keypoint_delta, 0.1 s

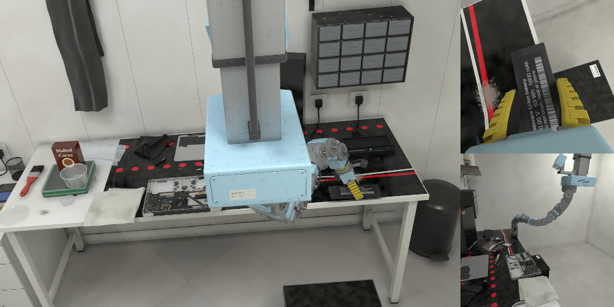R 416 1232 1451, 47 88 -1, -3 0 -100, 65. Base. Camera 1259, -5 57 82, 100 8 0

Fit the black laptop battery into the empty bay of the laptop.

R490467510501500488501500510
